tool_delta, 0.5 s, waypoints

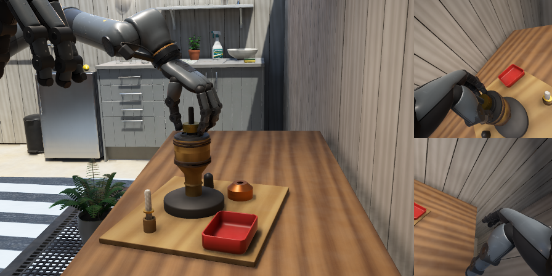R -199 47 501, 0 100 0, 89 0 -46, 96, tips 17 -13 122, 29 106 123, 6 107 125, -18 107 121. L -38 204 898, -1 100 1, -91 -1 41, 39, tips 17 -19 124, 26 -74 125, 6 -75 125, -15 -75 121. Base. Camera 398, -1 25 97, 100 2 0

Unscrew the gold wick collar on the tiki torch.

R500500500500500500500t500500500 L499499500501499606501t500500500i500500500m500500500r500500500 B500500500
